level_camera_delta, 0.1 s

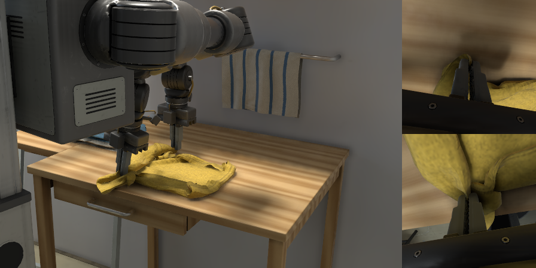R -193 492 1212, -15 98 10, 81 18 -55, 3. L -61 492 1416, 0 100 0, 83 0 -56, 5. Base. Camera 524, 1 31 95, 100 -3 0

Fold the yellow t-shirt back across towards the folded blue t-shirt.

R500500500500500500510 L500500500500500500502 B500500500
